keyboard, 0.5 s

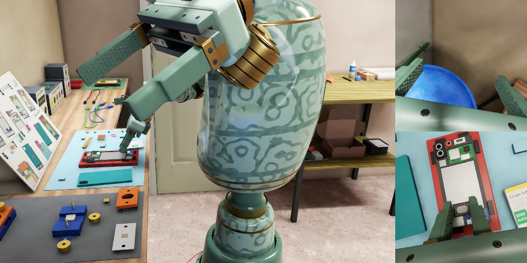R -244 481 1062, -50 87 -6, -11 0 99, 25. L -76 80 312, -72 50 -49, -57 -2 82, 110. Base. Camera 531, 0 37 93, 100 -1 0

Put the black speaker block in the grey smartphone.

R> d15 f5 s12 x6
